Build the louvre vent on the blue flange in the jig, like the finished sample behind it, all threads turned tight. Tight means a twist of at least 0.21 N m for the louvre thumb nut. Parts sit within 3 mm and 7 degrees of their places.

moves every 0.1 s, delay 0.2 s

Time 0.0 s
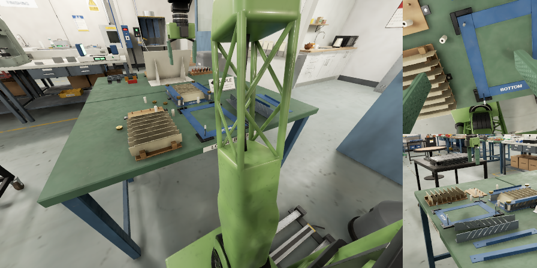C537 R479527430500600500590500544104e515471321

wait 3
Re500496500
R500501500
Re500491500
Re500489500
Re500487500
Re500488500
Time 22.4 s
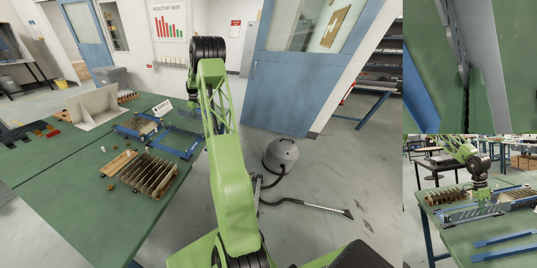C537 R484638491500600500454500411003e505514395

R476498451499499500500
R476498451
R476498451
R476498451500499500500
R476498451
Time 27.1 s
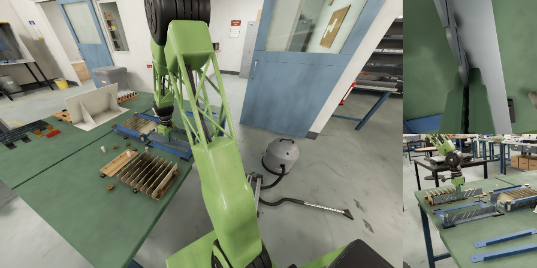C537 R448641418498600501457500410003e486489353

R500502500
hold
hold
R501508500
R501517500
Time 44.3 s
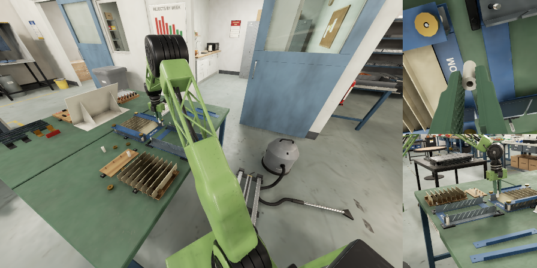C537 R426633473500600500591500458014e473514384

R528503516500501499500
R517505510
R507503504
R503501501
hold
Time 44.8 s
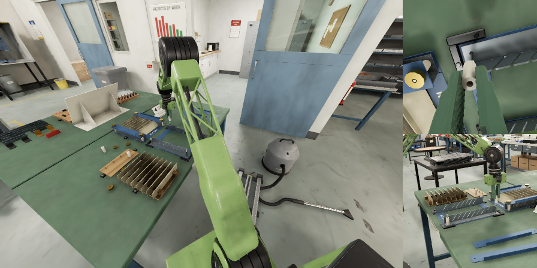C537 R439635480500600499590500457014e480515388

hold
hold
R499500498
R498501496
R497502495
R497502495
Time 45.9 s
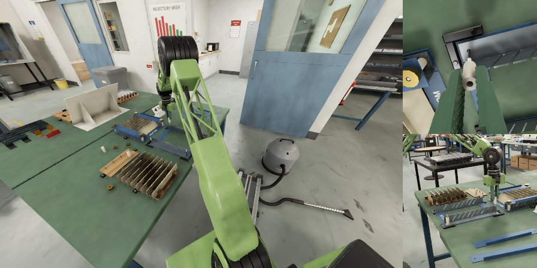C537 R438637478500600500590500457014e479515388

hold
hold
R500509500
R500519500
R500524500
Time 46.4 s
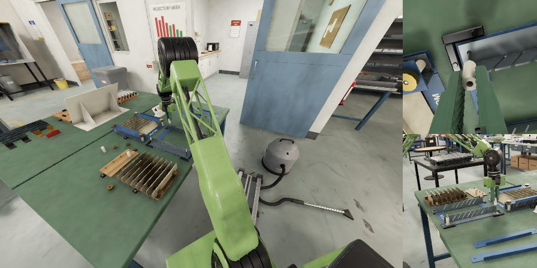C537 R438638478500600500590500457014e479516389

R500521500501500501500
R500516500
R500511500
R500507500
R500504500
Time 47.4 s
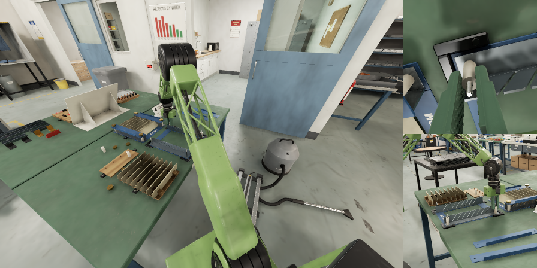C537 R438651478499600500590501457014e477520392

hold
R500500500500500500510
hold
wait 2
R500496500
R500491500
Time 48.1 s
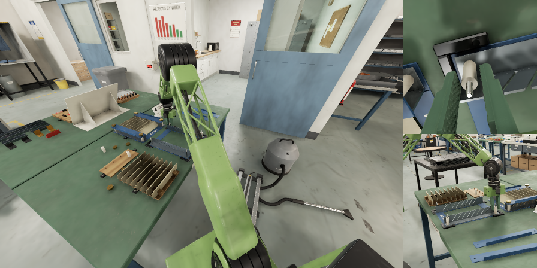C537 R438651478499600500590501457025e477520392

R500483500
R500477500
R500475500
R500480500
R500488500
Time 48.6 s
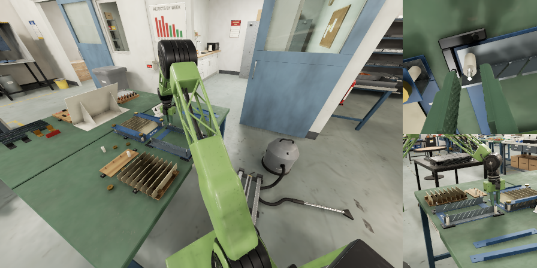C537 R438643478499600500590501457025e478518390

hold
hold
hold
B498502500
B493509498
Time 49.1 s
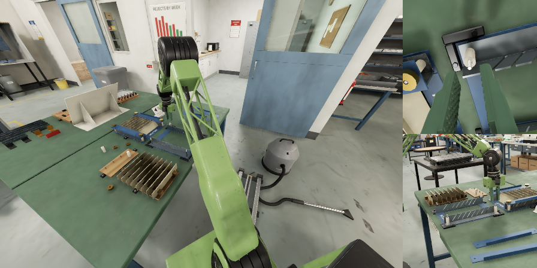C537 R438638478499600500590501457025e479515388

B485519496
B476529494
B470537492
B465543491
B461547490
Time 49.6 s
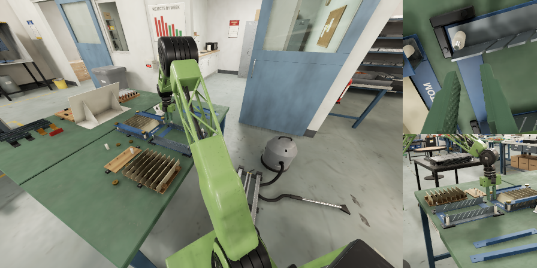C537 R438638478499600500590501457025e480515390

B459549489
B459548489
B460546490
B463542491
B468536492
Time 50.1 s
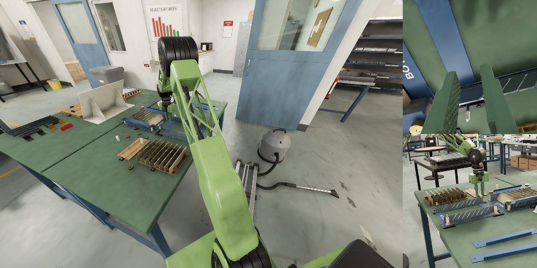C537 R438638478499600500590501457025e480515391

B475528494
B482520496
B490510498
hold
hold
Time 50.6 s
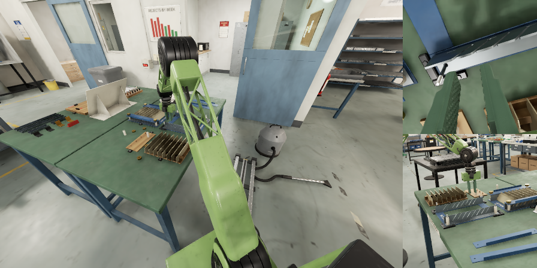C537 R438638478499600500590501457025e479515388

hold
R500499500
hold
hold
R490499497500500500505
R478499494500499500500
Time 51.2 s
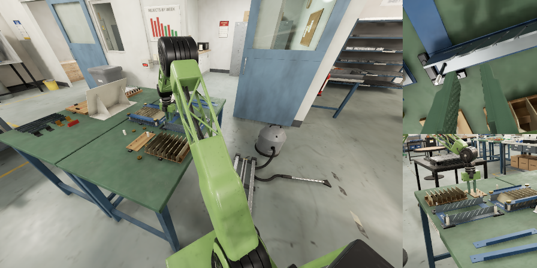C537 R438638478499600500590501457025e479515388

R464499490
R455499487500499500500
R449498486500498500500
R448498486500498500500
R449499486500498500500
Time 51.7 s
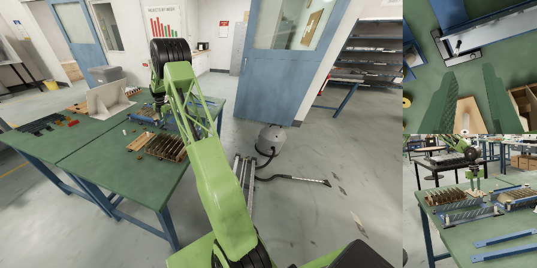C537 R421637474500600500591501459030e468518385

R449498485
R449497486500499500500
R449498486500498500500
R449499486
R449498486500498501500
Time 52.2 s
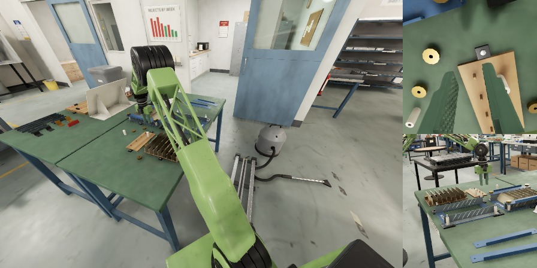C537 R393636466500600500592500462030e453524381

R449499486
R450499486500498500500
R452498486
R456499488500499500500
R467499491
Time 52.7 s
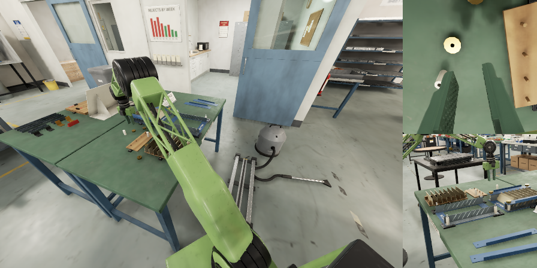C537 R368635459500600500594500465030e440531378

R478500494500499501500
R490499497
hold
hold
hold
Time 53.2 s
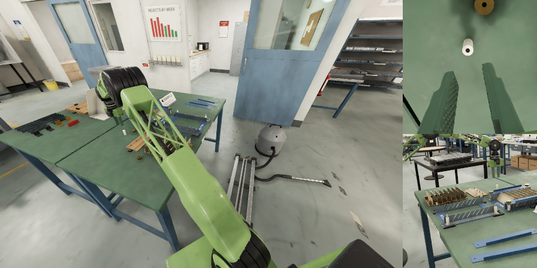C537 R353635455500600500594500466030e431537376

hold
R501508502
R502518504
R502527506
R502529506500500499500
R502526504
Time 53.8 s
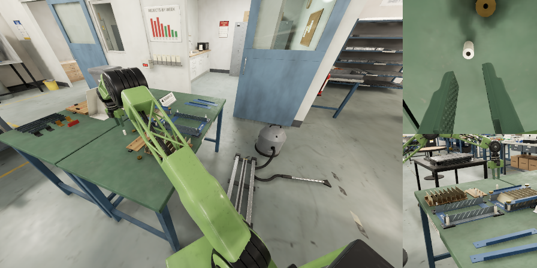C537 R353640456499600500594501466030e430540378

R501520501
R500514500
R499511500
R500506500
hold
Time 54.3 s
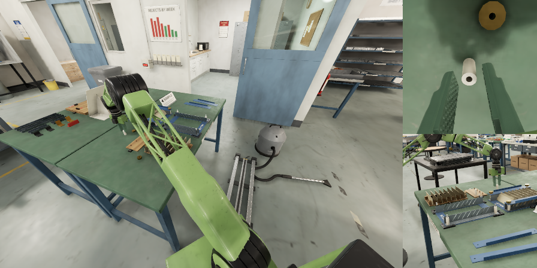C537 R354651457500600500594500466030e428544380

hold
R500500500500500500470
hold
hold
hold
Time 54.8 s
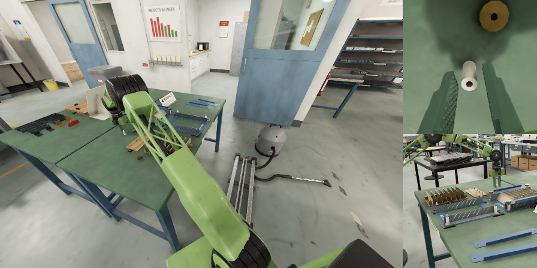C537 R354652457500600500594500466024e428545381

hold
hold
hold
hold
R500485500
R501470500
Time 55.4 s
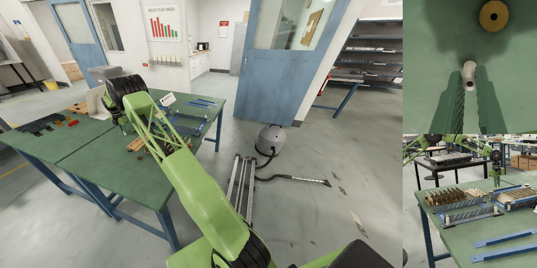C537 R354652457500600500594500466014e428545381

R508458502
R518460507
R533471512
R544485516
R550496518499501500500
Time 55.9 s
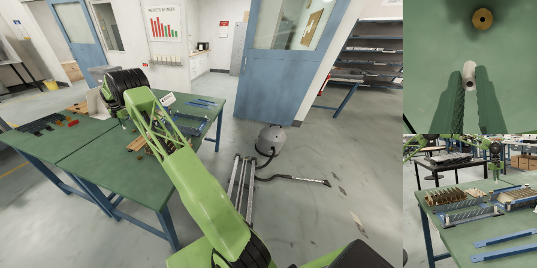C537 R358637459500600500594500466014e433538379

R551499518
R551500518
R551500519
R551500519
R552500518500501500500
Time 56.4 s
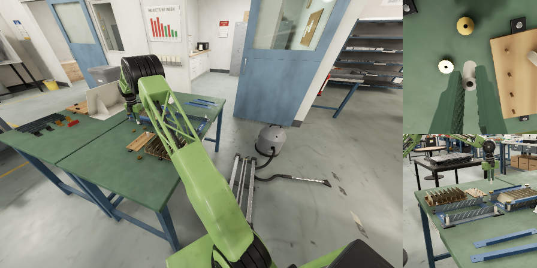C537 R384633468500600500594500465014e449528383

R552500518
R551500518
R548500518
R544500516
R533503512
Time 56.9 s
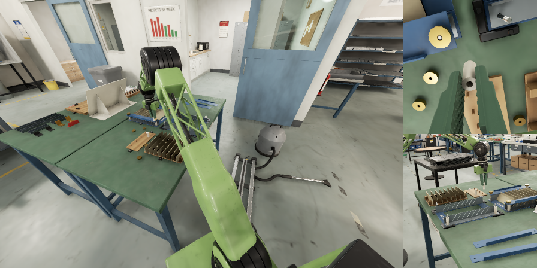C537 R411633478500600500594500465014e465522387

R521504507
R509504503
hold
hold
hold
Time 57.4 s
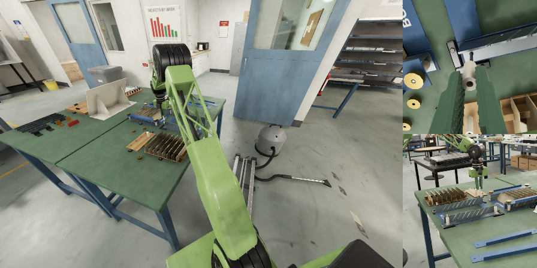C537 R427635483500600500594500465014e473521390

hold
R499501498501501500500
R498502496
R498502495
R498502496
R499503497
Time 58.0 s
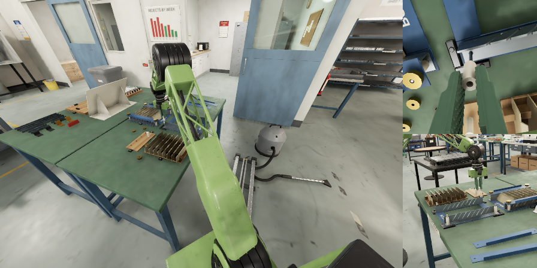C537 R426635482500600501593500464014e473520390

R499505498
R500506499
R500505500
R500503500
hold
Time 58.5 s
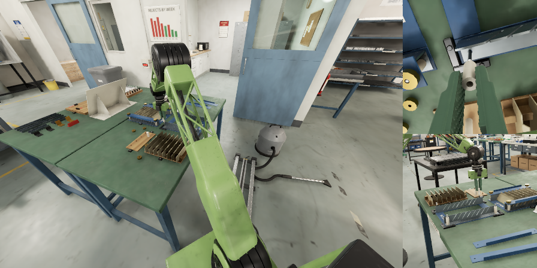C537 R426638481500600500593500464014e472520390

hold
hold
R500510500
R500519500
R500523501
R500521500
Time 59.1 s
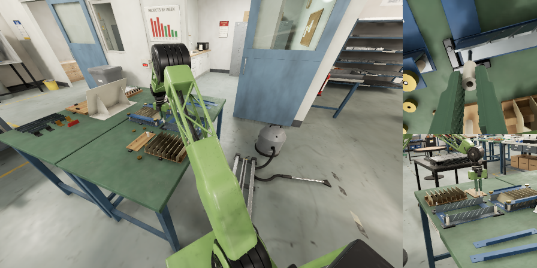C537 R426639481500600501593500464014e472521390

R500517500
R500512500
R500506500
R500504500
hold
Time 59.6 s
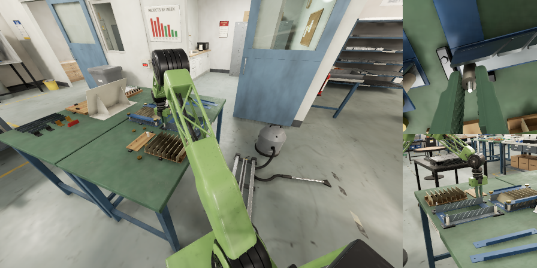C537 R426650481500600500593500464014e470525393

R500501500
hold
hold
R500500500500500500510
hold
hold
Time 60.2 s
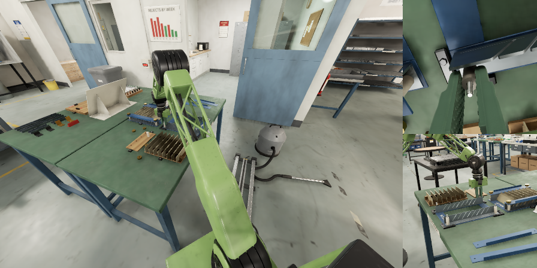C537 R426651481500600500593500464014e470525394

hold
R500497500
R500492500
R500484500
R500476500
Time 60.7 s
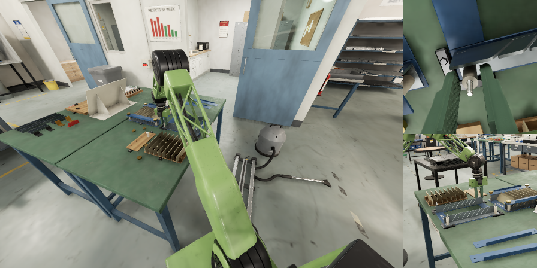C537 R426649481500600501593500464025e471525393

R495474493
R486477480
R477483468500499500505
R473488462
R472492460500499500500
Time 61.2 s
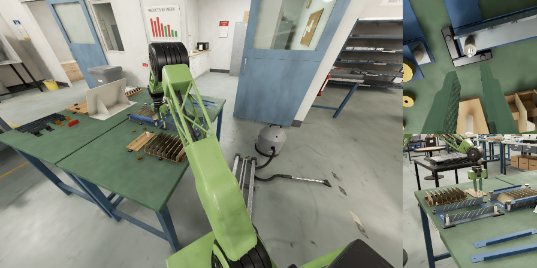C537 R422638475500600501593500464025e471519388

R471494459
R472494460499499500500
R474494463499499500500
R478495471
R485496479500499500500
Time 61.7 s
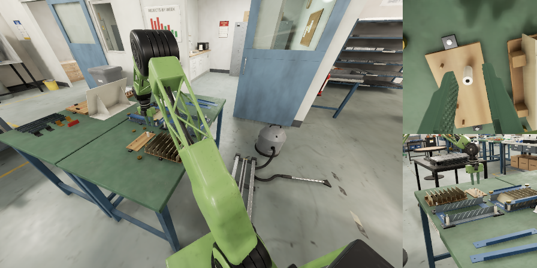C537 R407634454500600500594500466030e464511374

R492499489
R497499495
hold
hold
R500500501
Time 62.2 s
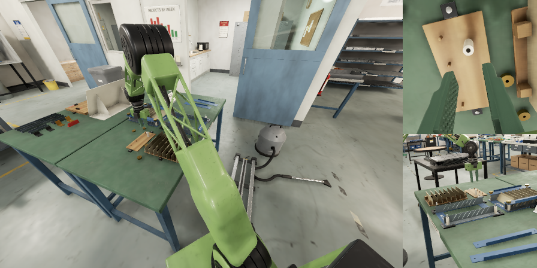C537 R401633446500600500594500467030e460508368

hold
hold
R500500501
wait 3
R501508502
R502518504
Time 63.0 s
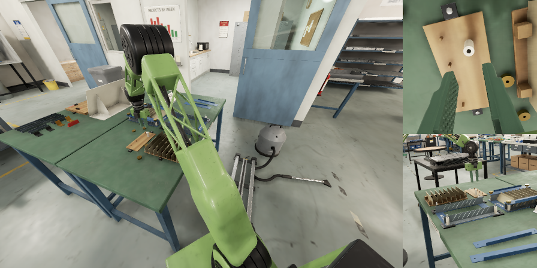C537 R401633447500600500594500467030e460508368

R502527505
R502530505
R501526503
R500520501
R500514500
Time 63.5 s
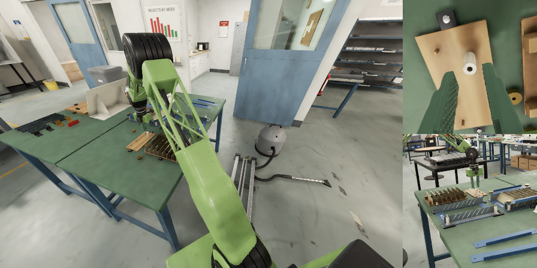C537 R402644449500600500594500467030e458513372

R500511500
hold
hold
R500500500500500500470
hold
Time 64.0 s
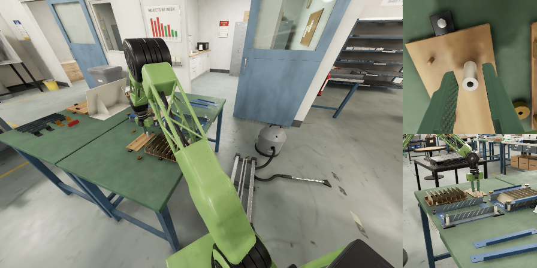C537 R402650449500600500594500467030e456516375

hold
hold
hold
hold
hold
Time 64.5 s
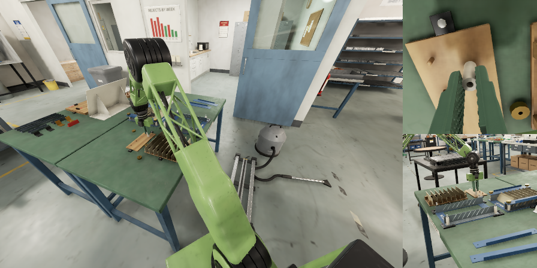C537 R402650449500600500594500467014e456516375

hold
R500489500
R501477500
R509464501
R520461503
R535471504
